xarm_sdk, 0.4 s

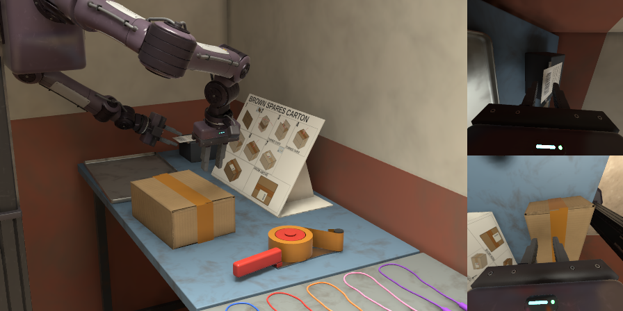R 398 -226 1014, -2 28 -96, -100 -7 0, 30. L 555 422 901, 88 -1 -47, 47 -1 88, 30. Base. Camera -238 -1616 1511, 43 85 -30, 89 -45 -1
right.set_servo_cartesian([398.3, -225.7, 1013.9, -179.9, 16.2, -85.7])
right.set_gripper_position(234)
left.set_servo_cartesian([555.4, 421.9, 901.1, 118.2, -0.1, 89.2])
left.set_gripper_position(232)
base.move(0.0, 0.0, 0.0)

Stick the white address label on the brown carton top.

right.set_servo_cartesian([398.2, -225.6, 1013.9, -179.9, 16.2, -85.7])
left.set_servo_cartesian([555.7, 421.5, 902.4, 118.2, 0.0, 89.2])
left.set_gripper_position(185)
base.move(0.0, 0.1, 0.0)
